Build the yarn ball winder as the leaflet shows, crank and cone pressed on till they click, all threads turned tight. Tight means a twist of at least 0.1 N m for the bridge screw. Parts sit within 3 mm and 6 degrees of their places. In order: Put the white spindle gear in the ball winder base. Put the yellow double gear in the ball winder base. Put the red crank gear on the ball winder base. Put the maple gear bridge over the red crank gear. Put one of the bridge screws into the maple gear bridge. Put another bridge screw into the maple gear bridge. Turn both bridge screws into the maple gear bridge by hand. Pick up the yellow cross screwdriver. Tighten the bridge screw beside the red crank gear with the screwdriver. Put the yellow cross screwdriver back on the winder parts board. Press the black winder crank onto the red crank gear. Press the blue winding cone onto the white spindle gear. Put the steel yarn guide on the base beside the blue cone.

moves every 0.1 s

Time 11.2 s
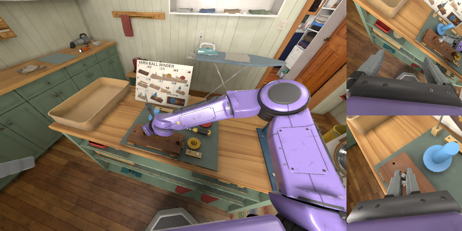C545 R465619346447568550568500573014e569545308 L395577280507574566598481511094e384605196 E494546

R500508500
R500508500
R500507500
R500507500
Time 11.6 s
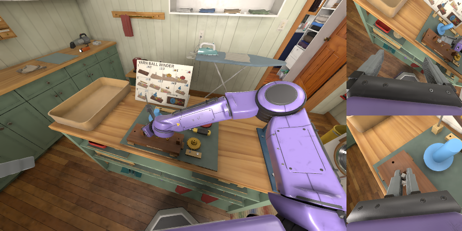C545 R465621346447569550568500573014e569547309 L395577280507574566598481511094e384605196 E494546

R500507500
R500507500
R500507500
R500507500
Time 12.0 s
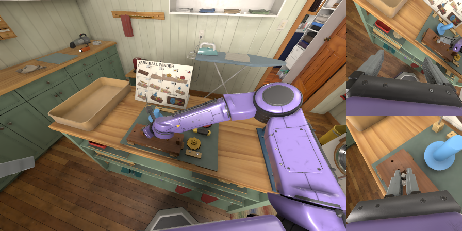C545 R465623346447569550568500573014e569548310 L395577280507574566598481511094e384605196 E494546

R500507500
R500507500e497502501
R500507500
R500506500
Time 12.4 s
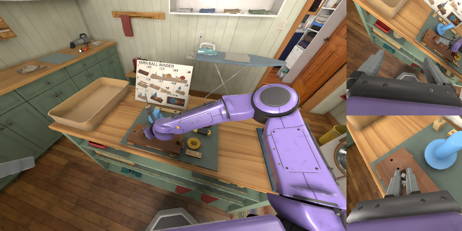C545 R465625346447569550568500573014e568549310 L395577280507574566598481511094e384605196 E494546

hold
hold
hold
R500500500500500500500
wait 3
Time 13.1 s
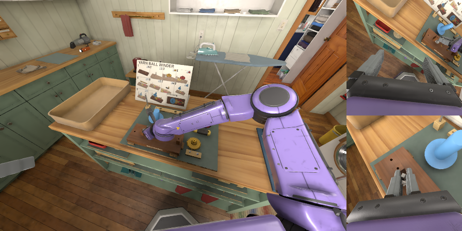C545 R465626346447568550568499573014e568549310 L395577280507574566598481511094e384605196 E494546

R500500500500500500522
hold
hold
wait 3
R504493497
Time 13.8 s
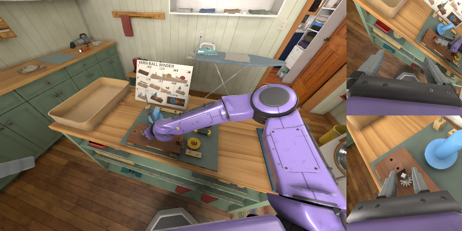C545 R465626346447568550568499573036e568550310 L395577280507574566598481511094e384605196 E494546

R509486494
R520478490499499499500
R532475486499497498509
R547478485498494497500
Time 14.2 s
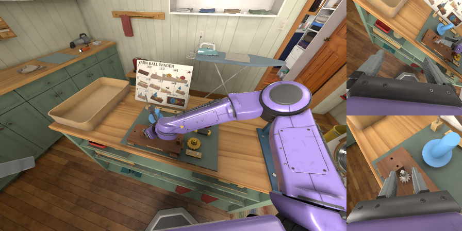C545 R469621344447569549568499574045e573545308 L395578280507574566598481511094e384605196 E494546

R559485485498491497500
R568492486497488496500
R572498486496485495500
R574502487496484495500
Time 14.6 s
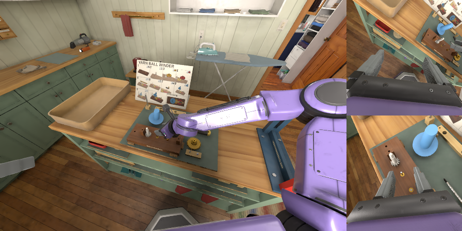C545 R487617340445572542560498580045e591540300 L395577280507574566598481511094e384605195 E494546

R574504487496484495500
R573506488496484495500
R573508488496484495500
R570510489496485496500
